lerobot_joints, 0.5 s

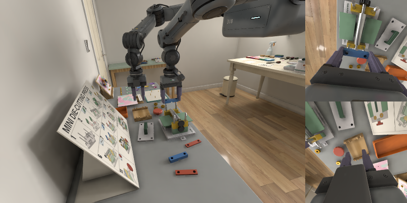R joints 88 22 -113 79 -66 3 70, 534 -148 131, 0 0 -100, 98 -21 0, 36. L joints 85 -1 -110 90 -71 -5 92, 383 -58 134, 0 0 -100, 100 -1 0, 73. Torso joints 594. Base. Camera 606 572 439, -18 -89 -42, -97 23 -7
{"right_j1.pos": 87.8, "right_j2.pos": 22.0, "right_j3.pos": -113.3, "right_j4.pos": 79.0, "right_j5.pos": -65.9, "right_j6.pos": 2.7, "right_j7.pos": 69.9, "right_grip.pos": 39, "left_j1.pos": 85.3, "left_j2.pos": -1.5, "left_j3.pos": -109.9, "left_j4.pos": 90.5, "left_j5.pos": -70.5, "left_j6.pos": -4.8, "left_j7.pos": 91.6, "left_grip.pos": 77, "t1.pos": 594.2, "forward.pos": 0.0, "left.pos": 0.0, "turn_left.pos": 0.0}

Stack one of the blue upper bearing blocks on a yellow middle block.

{"right_j1.pos": 87.8, "right_j2.pos": 22.0, "right_j3.pos": -113.3, "right_j4.pos": 79.0, "right_j5.pos": -65.9, "right_j6.pos": 2.7, "right_j7.pos": 69.9, "right_grip.pos": 39, "left_j1.pos": 84.3, "left_j2.pos": -1.7, "left_j3.pos": -110.4, "left_j4.pos": 89.5, "left_j5.pos": -69.9, "left_j6.pos": -5.4, "left_j7.pos": 91.4, "left_grip.pos": 66, "t1.pos": 594.2, "forward.pos": 0.0, "left.pos": 0.0, "turn_left.pos": 0.0}
